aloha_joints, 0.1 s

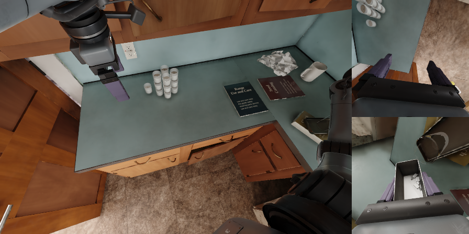R joints -19 55 60 62 29 -90 -32, 40 -954 204, -50 -47 -73, 66 34 -67, 59. L joints 145 -11 -128 65 -67 68 -122, 504 -50 473, 2 -4 -100, -96 27 -3, 94. Torso joints 764. Base. Camera 215 -36 729, 41 -27 -87, -55 -84 0
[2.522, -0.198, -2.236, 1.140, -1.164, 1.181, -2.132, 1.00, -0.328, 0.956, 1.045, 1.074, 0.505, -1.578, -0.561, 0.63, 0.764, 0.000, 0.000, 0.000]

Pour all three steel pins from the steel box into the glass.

[2.522, -0.198, -2.236, 1.140, -1.164, 1.181, -2.131, 1.00, -0.363, 0.942, 1.011, 1.094, 0.606, -1.565, -0.453, 0.52, 0.764, 0.000, 0.000, 0.000]
